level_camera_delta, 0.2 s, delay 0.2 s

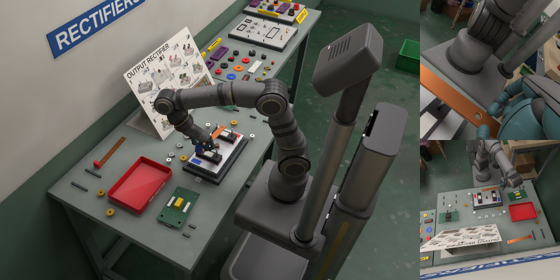R -21 880 837, 6 99 13, 87 1 -50, 8, tips 14 24 91, 15 52 92, 5 37 54. Base. Camera 1032, 0 71 71, 100 0 0

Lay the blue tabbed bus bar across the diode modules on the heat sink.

R483526557507499497492t500506497i501493497m500500500
